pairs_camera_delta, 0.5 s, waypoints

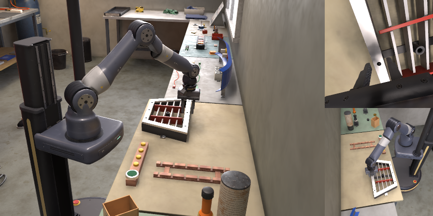R 130 14 1682, -3 90 44, -99 -9 11, 39. Camera 1579, 2 -90 -43

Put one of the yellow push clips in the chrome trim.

position x=-36 y=-11 z=-59 rotation rx=+0.0 ry=+0.0 rz=+0.1
